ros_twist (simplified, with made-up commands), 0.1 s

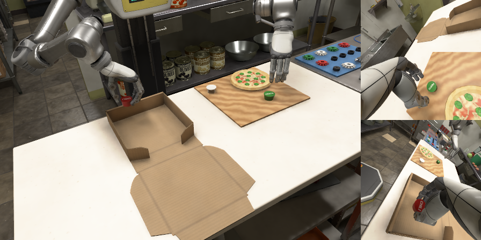R 540 -275 105, -2 -13 -99, 22 97 -13, 31, tips 15 27 134, 25 74 136, 7 75 136, -11 68 131. L 691 234 105, -6 4 -100, -77 64 7, 53, tips 13 -16 134, 25 -85 136, 6 -85 135, -11 -87 131. Base. Camera 1325 -444 579, -73 34 -60, 47 88 -8

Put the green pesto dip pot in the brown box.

right_twist: {linear: {x: -0.012, y: -0.041, z: -0.046}, angular: {x: 0.00, y: 0.00, z: 0.00}}
right_gripper: {position: 0.016}
right_thumb: {thumb_x: -0.010, thumb_y: -0.018, thumb_z: 0.009}
right_index: {index_x: 0.000, index_y: 0.000, index_z: 0.000}
right_middle: {middle_x: 0.000, middle_y: 0.000, middle_z: 0.000}
right_ring: {ring_x: 0.000, ring_y: 0.000, ring_z: 0.000}
left_twist: {linear: {x: 0.022, y: -0.047, z: -0.060}, angular: {x: 0.00, y: 0.00, z: 0.00}}
left_gripper: {position: 0.053}
left_thumb: {thumb_x: 0.000, thumb_y: 0.000, thumb_z: 0.000}
left_index: {index_x: 0.000, index_y: 0.000, index_z: 0.000}
left_middle: {middle_x: 0.000, middle_y: 0.000, middle_z: 0.000}
left_ring: {ring_x: 0.000, ring_y: 0.000, ring_z: 0.000}
cmd_vel: {linear: {x: 0.000, y: 0.000}, angular: {z: 0.00}}
